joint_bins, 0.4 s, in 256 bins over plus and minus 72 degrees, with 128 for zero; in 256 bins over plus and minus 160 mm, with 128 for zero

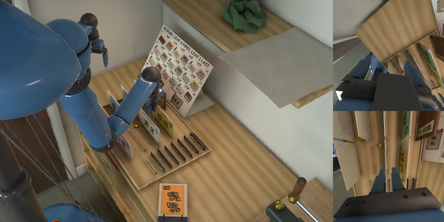R joints 6 6 105 6 -106 106, 483 -239 971, 10 9 -99, 94 -35 6, 20. L joints -10 30 80 0 -110 25, 596 125 1025, 0 0 -100, 26 -96 0, 94. Torso joints 806. Base. Camera -505 -810 2136, 62 31 -72, 46 -89 1

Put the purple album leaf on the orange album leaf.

116 131 117 143 147 155 55 128 128 128 128 128 128 255 128 128 128 128
